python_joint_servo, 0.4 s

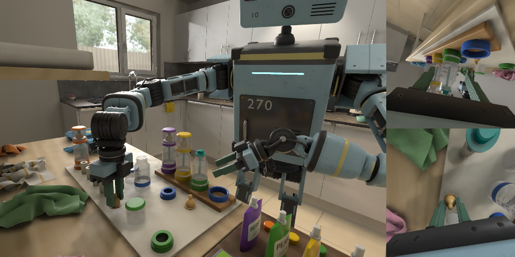R joints 90 35 -88 63 82 -79 -72, 588 -304 45, 1 0 -100, -98 -18 -1, 25. L joints 62 26 -81 121 29 -44 26, 351 -101 101, 29 -81 -51, 94 33 1, 72. Torso joints 490. Base. Camera 907 128 380, -83 -49 -25, -51 86 3
right.servo_j([1.568, 0.618, -1.529, 1.107, 1.430, -1.384, -1.256])
right.gripper.move(0.025)
left.servo_j([1.076, 0.461, -1.411, 2.117, 0.507, -0.760, 0.448])
left.gripper.move(0.072)
torso.move(0.490)
base.move(0.000, 0.000, 0.000)

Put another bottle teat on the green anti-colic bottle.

right.servo_j([1.649, 0.737, -1.552, 1.477, 1.447, -1.459, -1.192])
left.servo_j([1.074, 0.461, -1.413, 2.114, 0.507, -0.756, 0.447])
